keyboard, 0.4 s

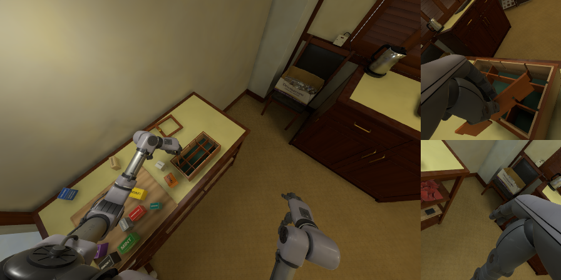R 318 680 23, 0 100 0, 34 0 94, 96, tips 15 -12 123, 26 105 124, 5 106 125, -16 106 122, -40 102 103. L -201 774 324, 5 100 0, -98 5 -18, 0, tips 15 -41 123, 21 -54 125, 5 -52 125, -12 -42 56, -28 -39 51. Base. Camera 1783, 0 88 47, 100 0 0

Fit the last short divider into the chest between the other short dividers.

L> d89 f10 w29 q15 l1
